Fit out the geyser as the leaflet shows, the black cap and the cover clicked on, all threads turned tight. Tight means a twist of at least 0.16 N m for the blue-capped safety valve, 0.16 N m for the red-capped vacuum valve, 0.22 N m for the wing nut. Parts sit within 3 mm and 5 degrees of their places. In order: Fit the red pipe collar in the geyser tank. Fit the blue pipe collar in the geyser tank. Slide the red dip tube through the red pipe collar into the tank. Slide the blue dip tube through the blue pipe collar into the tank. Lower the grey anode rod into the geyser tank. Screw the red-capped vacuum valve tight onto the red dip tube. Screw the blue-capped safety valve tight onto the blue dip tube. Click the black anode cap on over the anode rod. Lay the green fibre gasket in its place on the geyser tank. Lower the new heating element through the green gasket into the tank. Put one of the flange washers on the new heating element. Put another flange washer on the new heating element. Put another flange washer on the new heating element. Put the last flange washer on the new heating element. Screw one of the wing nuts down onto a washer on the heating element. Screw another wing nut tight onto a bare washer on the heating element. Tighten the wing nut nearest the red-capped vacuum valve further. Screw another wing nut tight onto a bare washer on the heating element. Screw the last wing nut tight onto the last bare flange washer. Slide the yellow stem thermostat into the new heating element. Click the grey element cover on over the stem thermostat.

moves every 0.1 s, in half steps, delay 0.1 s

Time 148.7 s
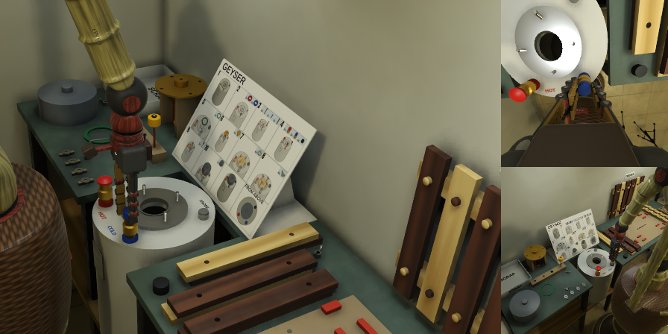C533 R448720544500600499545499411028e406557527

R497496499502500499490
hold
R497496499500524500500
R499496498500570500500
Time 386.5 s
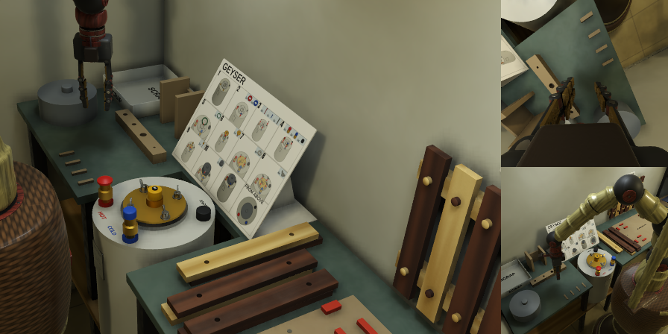C533 R409707648501600499400500493044e391566572

R438494590503490501500
R440496589503490501500
R440498589503490501500
R440500589501490502500
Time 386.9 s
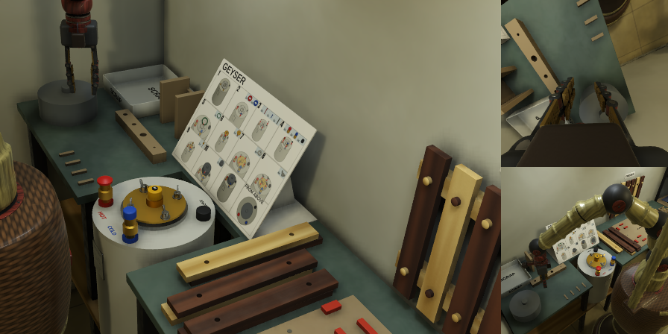C533 R394707670501600499401501485044e384574587

R438504590501488502500
R441506586503488501500
R450512571503490501500
R459514556503492501500
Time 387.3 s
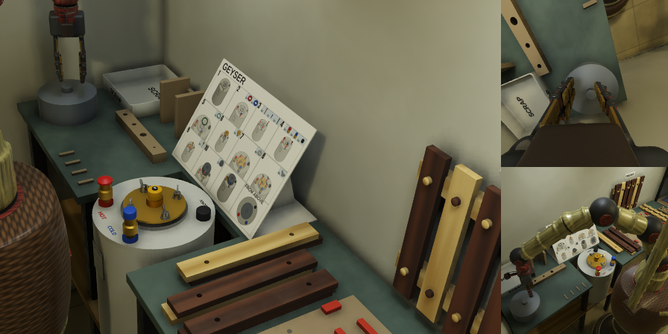C533 R382709689501600499403501477044e379584598

R475516536503494501500
R487512520
R494510506503498501500
R497506499
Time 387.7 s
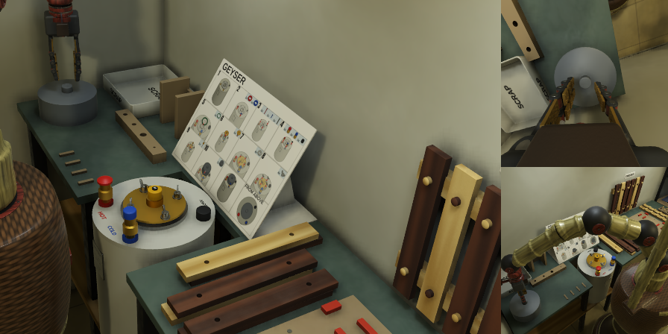C533 R379712694501600500403501474044e377589603

R499502498
R499500498
hold
hold
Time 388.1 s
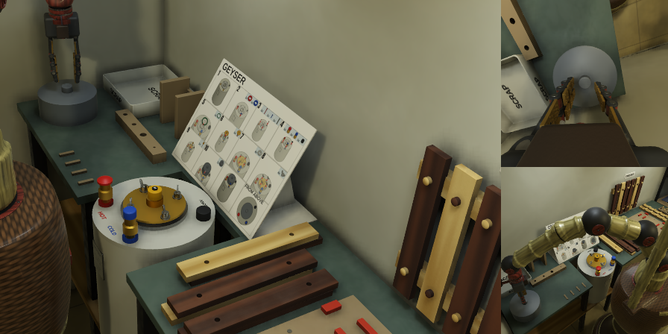C533 R378713695500600500404501474044e377590603

hold
R498514497
R497534495
R499540494
R500528496
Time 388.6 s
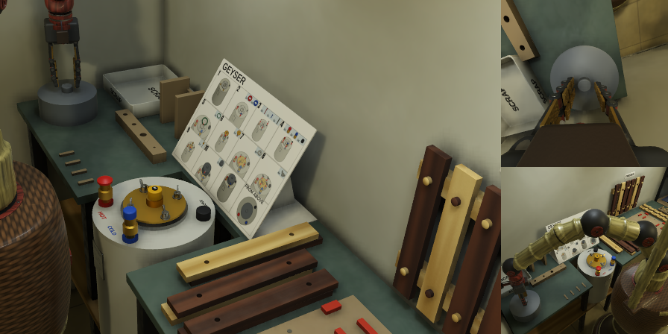C533 R378718694500600500404501474044e377592604

R499510498
hold
hold
R500496496500500500479
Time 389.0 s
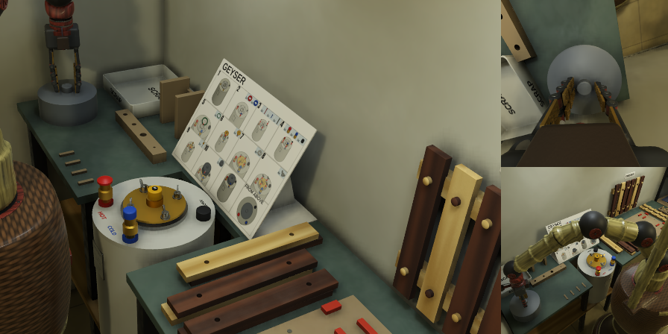C533 R378721694500600500404501474044e377594605

hold
hold
hold
hold
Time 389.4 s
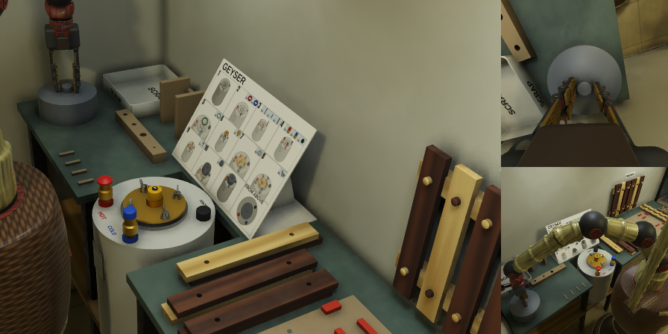C533 R378721694500600500404500474035e377594605

hold
hold
hold
R499496498500500500490
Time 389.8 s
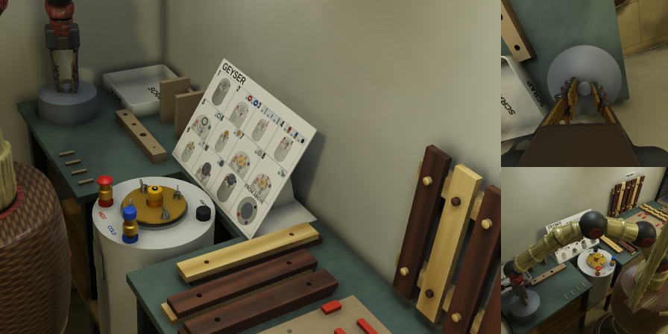C533 R378721694500600500404500474030e377594605

hold
hold
hold
hold
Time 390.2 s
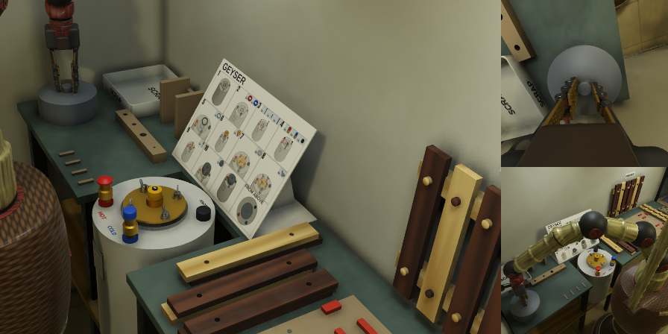C533 R378721694500600500404500474030e377594606

hold
R504478491
R511458479
R528444454
R543444429
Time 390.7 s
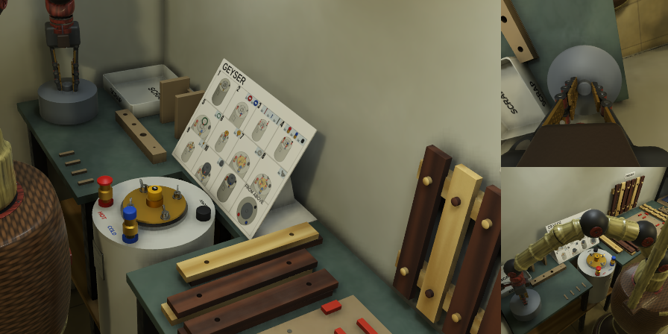C533 R379718693500600500404500474030e377591603

R554450412
R558456408
R559464405
R558468408
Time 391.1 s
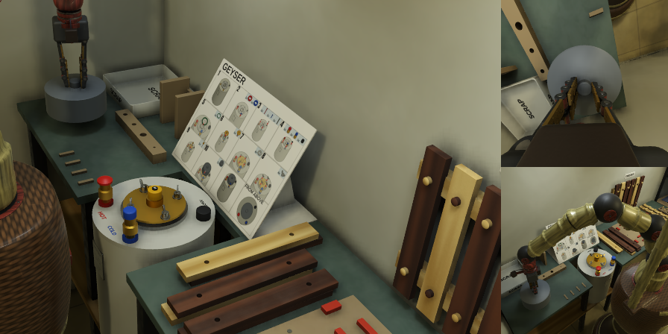C533 R391707674500600501404500474030e384574587

R559472405
R560474404
R562474403
R560474404
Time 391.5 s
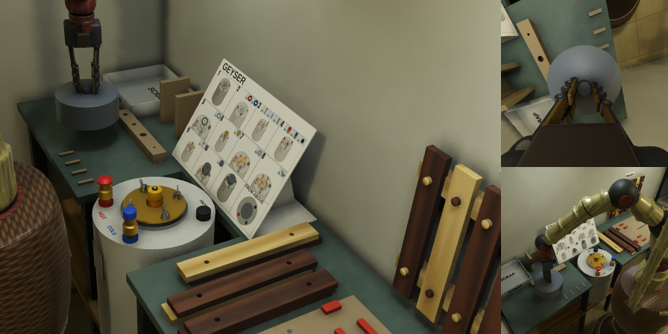C533 R402703657500600501404500474030e387567576

R560476404
R560478404
R560478404
R562476403
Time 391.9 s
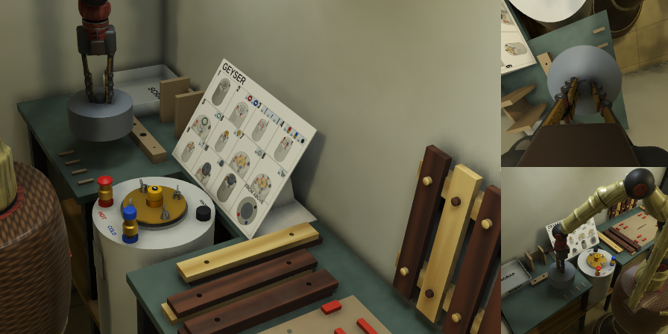C533 R415699637500600501404500474030e391559562

R562476403
R562478403
R560480404
R560480404
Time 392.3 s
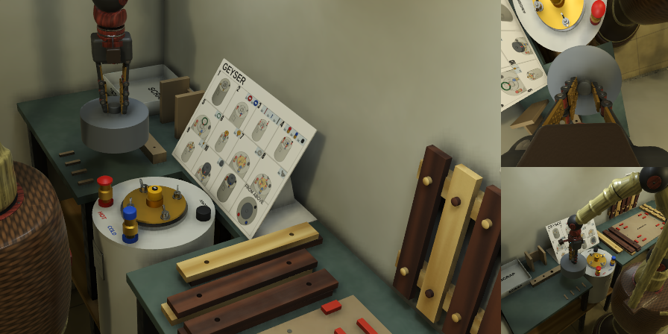C533 R430694614500600501404500474030e393553545

R562480403
R562482403
R563486404497500499500
R563490404
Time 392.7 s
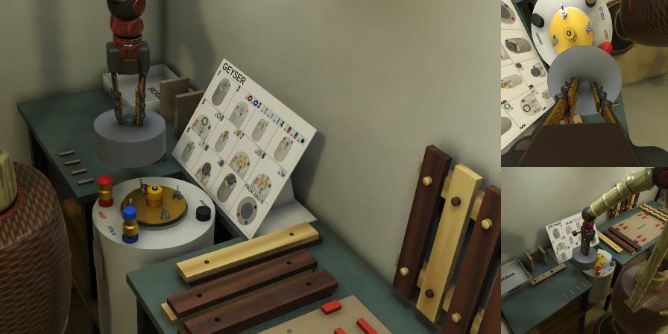C533 R441692597500600501404500474030e393551536

R562498403
R560506407
R544530430
R525548461
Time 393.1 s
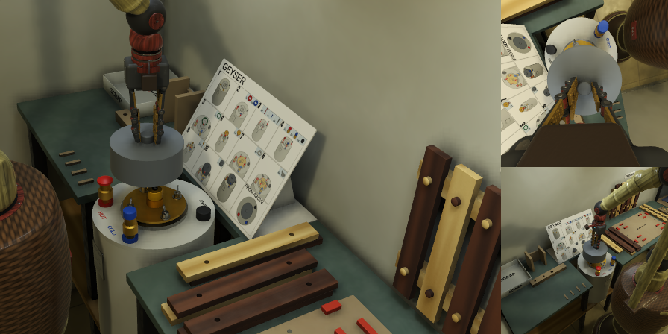C533 R454692577500600501404500474030e395550529

R509548485
R502534496
R499518498
R498508497
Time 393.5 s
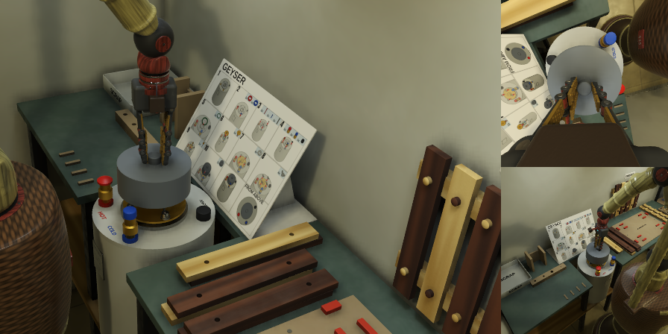C533 R458701572500600499404500474030e401553532

R500504496
hold
hold
hold
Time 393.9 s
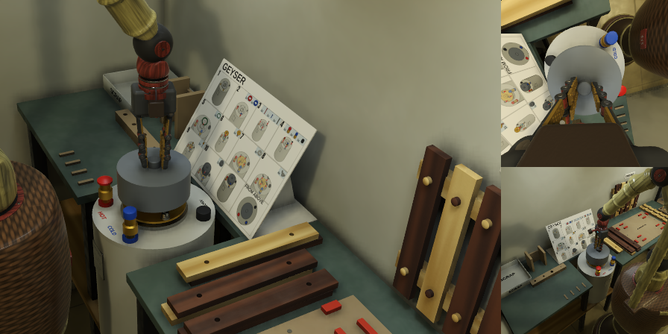C533 R458703572501600500404500474030e402554533

hold
R497502495
R499506494
R499504494
